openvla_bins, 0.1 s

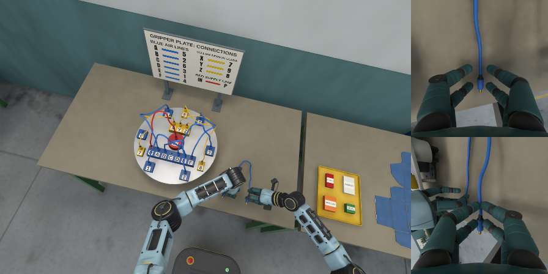R 210 275 1099, -66 8 74, 68 49 55, 0, tips 18 -6 131, 19 10 131, -19 13 131, -19 -10 130. L 104 256 1138, -7 42 90, 83 53 -18, 23, tips 18 20 131, 19 -20 131, -19 -19 131, -19 20 131. Base. Camera 1939, 7 -41 -91

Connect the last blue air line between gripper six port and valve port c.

128 128 128 128 128 128 0 128 128 128 128 128 128 128 128 128 128 128 128 128 129 131 128 128 128 53 128 128 128 128 128 128 128 128 128 128 128 128 128 128 128
